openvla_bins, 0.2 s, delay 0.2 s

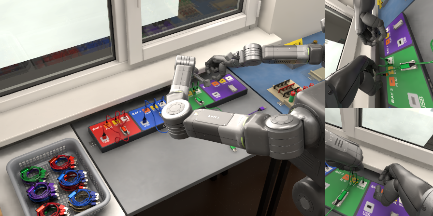R 199 -128 1761, -41 74 53, -51 -67 54, 6, tips 17 32 106, 18 62 108, 6 44 74, -10 41 66, -21 39 59. L 90 -94 1738, -30 57 76, -53 57 -63, 0, tips 17 -41 107, 20 -51 108, 6 -44 69, -10 -41 61, -21 -40 55. Base. Camera 1160, 0 -75 -67

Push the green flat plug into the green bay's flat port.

128 128 128 128 128 128 14 128 128 128 128 128 128 128 128 128 128 128 128 128 128 128 128 128 128 128 128 128 1 128 128 128 128 128 128 128 128 128 128 128 128 128 128 128 128 128 128
